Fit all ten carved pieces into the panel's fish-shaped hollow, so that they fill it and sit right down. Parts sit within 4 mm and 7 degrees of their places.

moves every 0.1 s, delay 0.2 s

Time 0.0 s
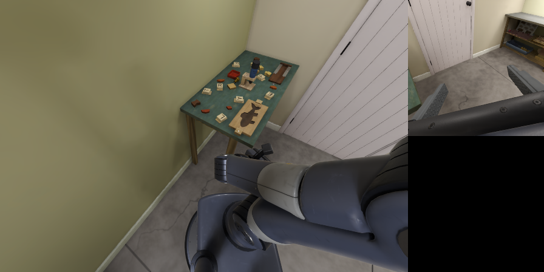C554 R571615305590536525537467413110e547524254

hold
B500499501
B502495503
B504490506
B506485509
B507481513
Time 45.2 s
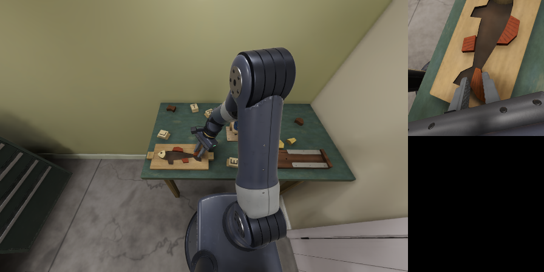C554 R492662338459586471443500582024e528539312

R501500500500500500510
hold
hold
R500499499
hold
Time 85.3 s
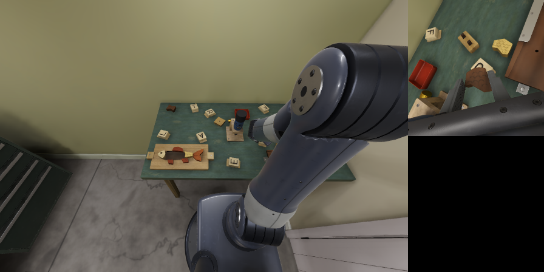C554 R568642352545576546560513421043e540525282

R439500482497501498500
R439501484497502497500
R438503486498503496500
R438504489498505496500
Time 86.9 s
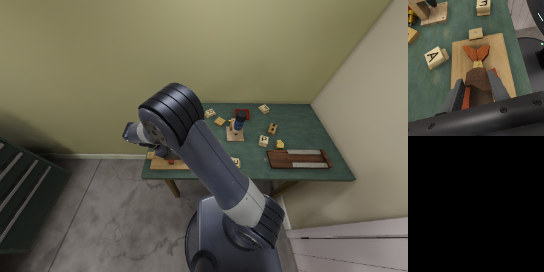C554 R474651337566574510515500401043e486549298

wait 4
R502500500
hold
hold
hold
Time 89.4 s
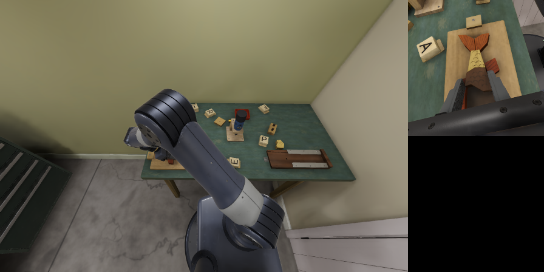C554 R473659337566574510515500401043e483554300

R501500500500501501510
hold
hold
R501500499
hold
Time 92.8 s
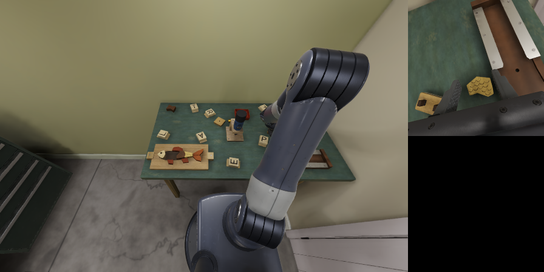C554 R606655355560580499498500400057e556538310

hold
hold
R499500500
hold
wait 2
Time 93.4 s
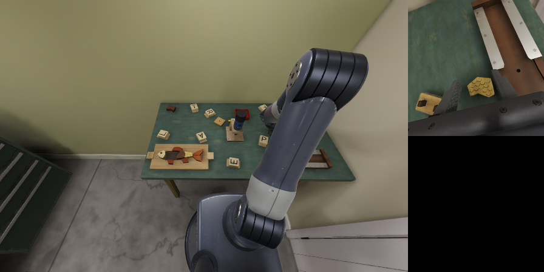C554 R605655355560580499498500400057e556539311

R502504499500501500500
R503508498
R503512499500501500500
R502513499
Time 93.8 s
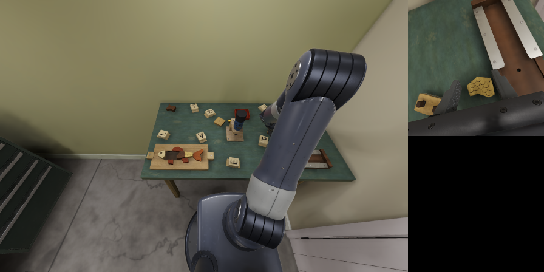C554 R606657355560580498497500400057e556540312

R501510500
R500505501
R500502502
R500501502
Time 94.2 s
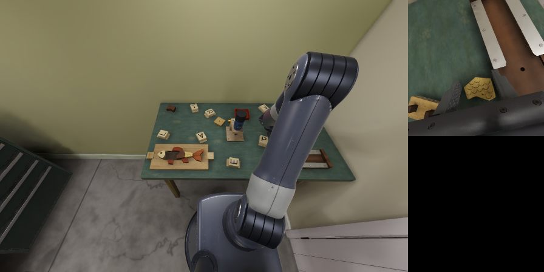C554 R607661355560580498496500400057e558542315

R500501501
R500502501
hold
hold
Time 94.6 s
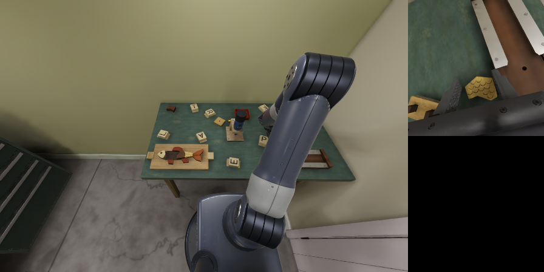C554 R607662356560580497496499400058e558543316

R500502501501500500479
hold
hold
hold
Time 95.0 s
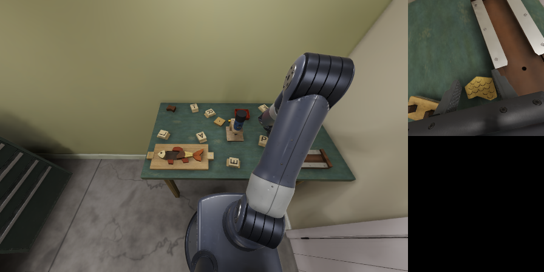C554 R607662355561579497496499400051e558543317

hold
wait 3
R500494501
R499486500
R495475496503498500500
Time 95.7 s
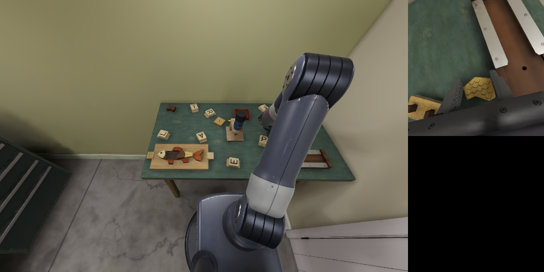C554 R607662356561579497496499400050e557542316

R487470493504496499500
R474472488502490500500
R461479484499484501500
R450488483497477501500
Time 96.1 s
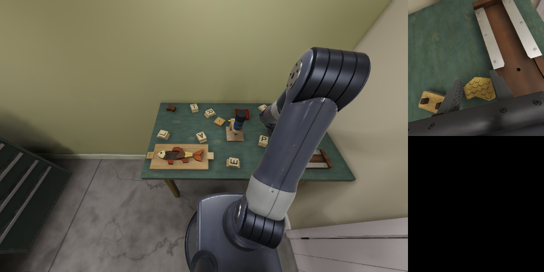C554 R602651354561579504501504400050e552534304

R445496485496472501500
R444501490496470502500
R445504495496469502500
R446506500496469502500
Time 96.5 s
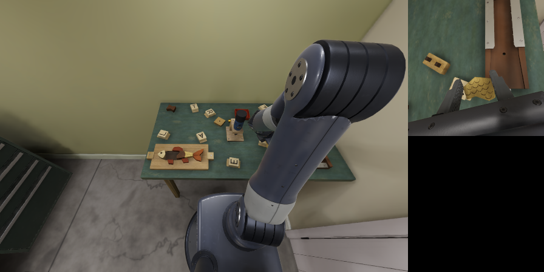C554 R580647347555580522537500407050e542527289

R446507504496469502500
R447507507497469502500
R447506509498468502500
R447504509499468502500
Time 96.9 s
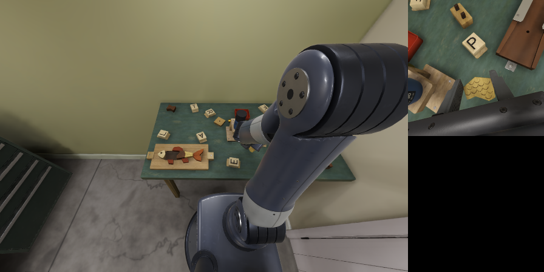C554 R557649347539583539575496434050e537526284

R446502510499468502500
R445500509500468502500
R445497508501468503500
R446492506503469503500
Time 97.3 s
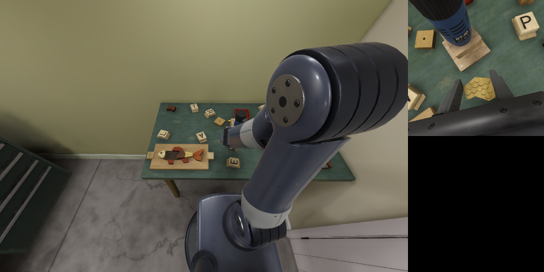C554 R533650351515585551597497477050e534526283

R447487504504469503500
R448483500505468502500
R451479497507469502500
R453475494508469502500
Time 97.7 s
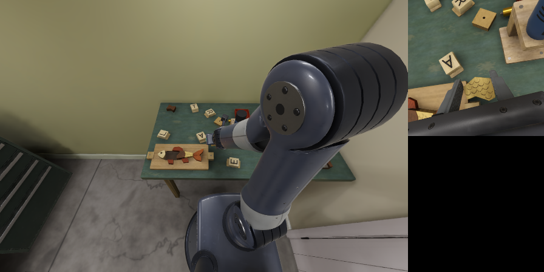C554 R510646352487582556597500523050e533525280

R454473491508469502500
R457473488508469502500
R458476486508469501500
R459482485507470500500
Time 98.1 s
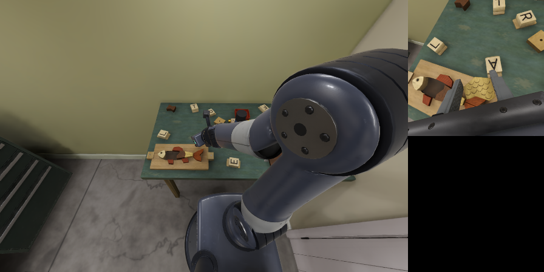C554 R490636349460575552577497564050e535524273

R459489484505470499500
R464503485502472498500
R470517487499475497500
R476534490495477495500
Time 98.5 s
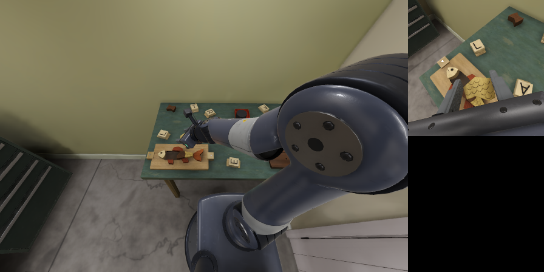C554 R472630342440572535541489591050e533524275

R482545493492480494500
R489542496492488495500
R495531498494495497500
R499516499496498498500
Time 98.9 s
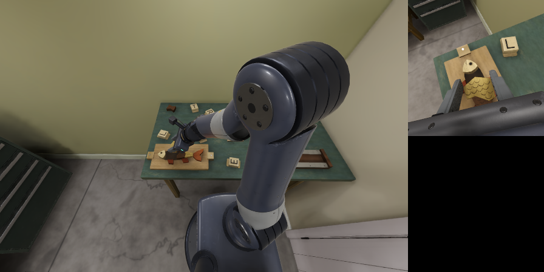C554 R462646337438578509509496599050e522530293

hold
hold
hold
hold
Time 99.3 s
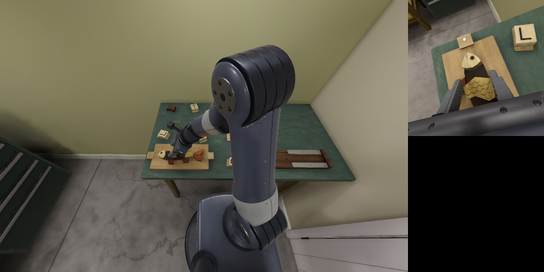C554 R461652337440580503506501600050e519533298

hold
hold
R502499499
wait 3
R499500500
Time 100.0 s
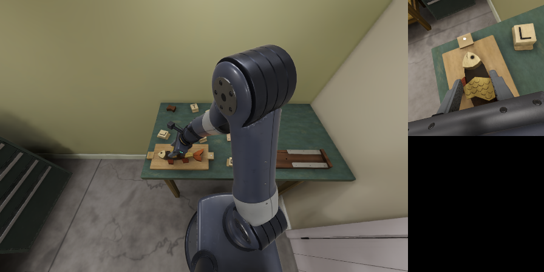C554 R462652337440580504507500600050e519533297

R497500499
R496501498
R498503498
R500504499
R501505500
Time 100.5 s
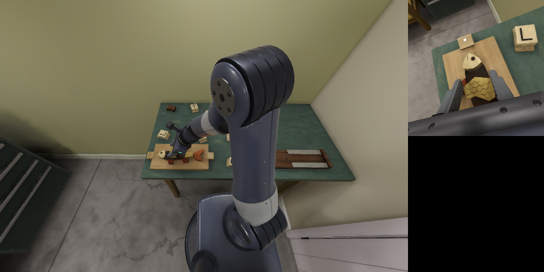C554 R460652337440580504507500600050e518533298

R501505500
R501505500
R502505500
R502505500
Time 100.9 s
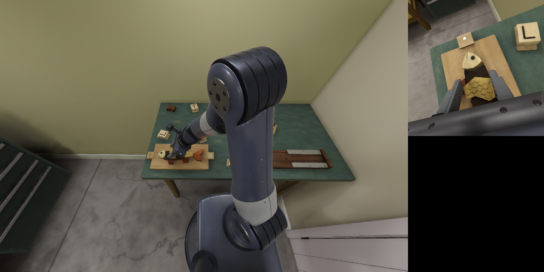C554 R460655337440580504507500600050e517534300

R502504500
R501504500
R501505499
R501505499
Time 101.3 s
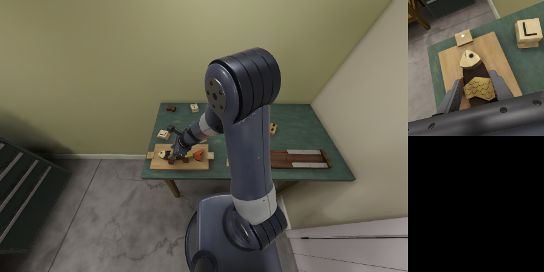C554 R460657337440580504507500600050e516535302

R502504499
R501502499
R501501499
R501501499500500500500
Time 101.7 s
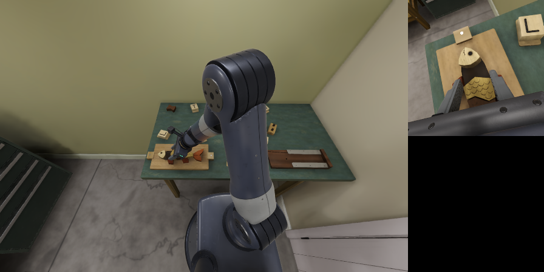C554 R461659337440580504507500600050e515536303

hold
hold
R501499500500500500500
hold
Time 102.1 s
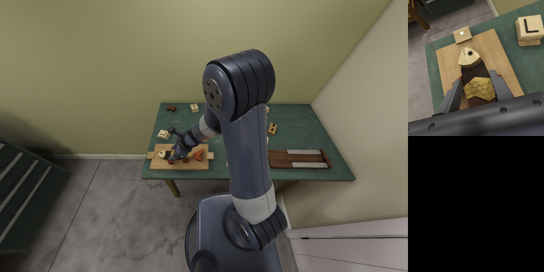C554 R461659337440580504507500600050e515536303

hold
hold
R500499499500500500511
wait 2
R501500500
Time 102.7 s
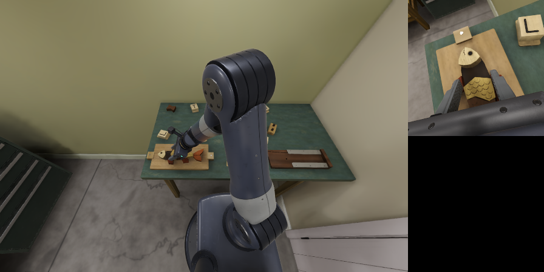C554 R460659337440580504507500600061e515536303

hold
hold
hold
R501492499500500500510
R501486501
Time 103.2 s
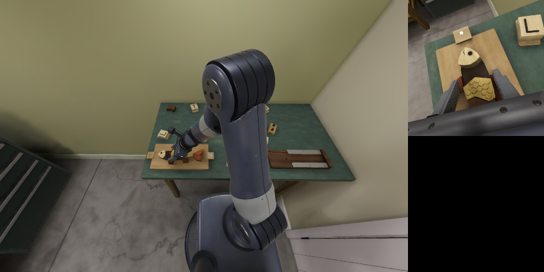C554 R461659337440580504507500600061e515536303

R502484510502503501500
R502486522504508501500
R500488533506516500500
R498490543508524500500
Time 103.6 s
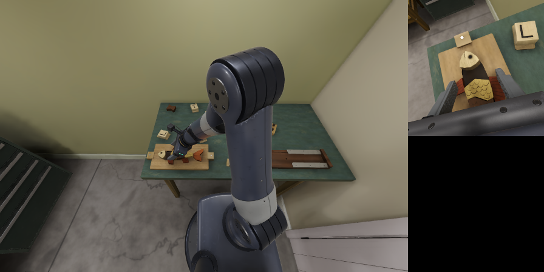C554 R461654340440579508510498599071e518534299

R494492548509528499500
R491494551508530499500
R488496552507531499500
R487497551506531500500
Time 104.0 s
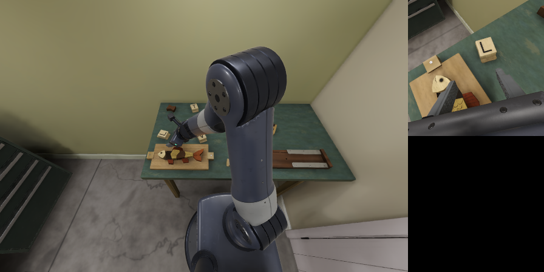C554 R458650359449577538544486589071e514535299

R486498551505532501500
R486499549503532502500
R488501548502532503500
R490503546502532504500
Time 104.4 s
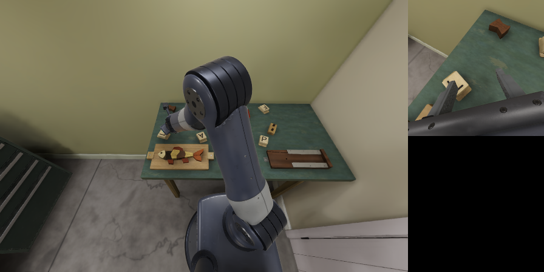C554 R452650382473573562580481557071e502543305

R493504544501532505500
R495505543500531507500
R498506542499529509500
R500507541499527509500
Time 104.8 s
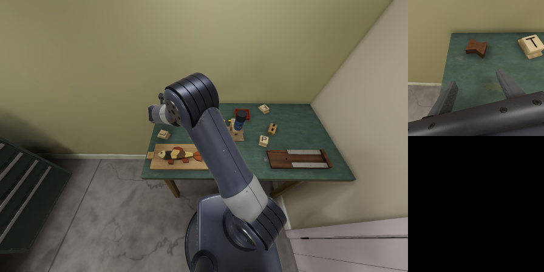C554 R448651402500572570598487513071e492557315

R500507534500519507500
R500507526501511505500
R501503514502505503500
R501500504
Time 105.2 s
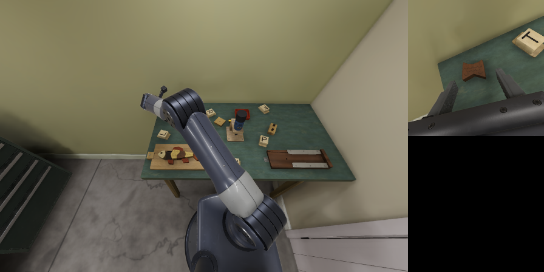C554 R447655418516574566598498479071e487573324

hold
hold
R500503502
R500507504
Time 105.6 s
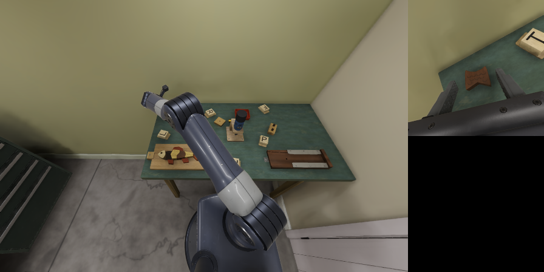C554 R447655421516573566597500476071e487574325

R501511504
R501512502
R501510501
R501507500
